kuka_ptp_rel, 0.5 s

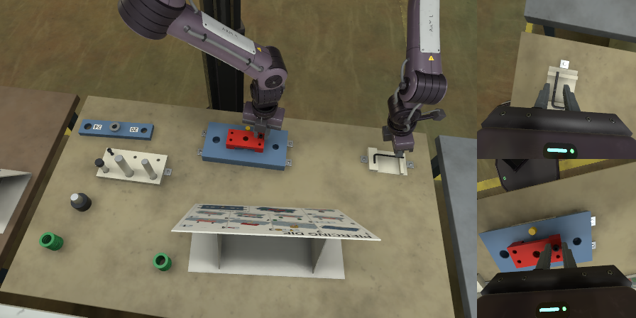R joints 88 4 -130 89 -50 -1 -154, 411 -13 76, 0 0 -100, 52 86 0, 20. L joints 67 36 -95 57 -65 -25 0, 575 364 69, 11 32 -94, 94 -34 0, 26. Torso joints 917. Base. Camera 888 -227 902, -45 13 -89, 29 96 -1

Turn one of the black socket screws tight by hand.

R: PTP_REL {A1 0.01, A2 -0.20, A3 -0.06, A4 -0.19, A5 -0.01, A6 0.15, A7 -0.31}
R: GRIP(0.4)
L: PTP_REL {A1 -0.02, A2 0.03, A3 0.00, A4 -0.05, A5 0.06, A6 0.06, A7 -0.08}
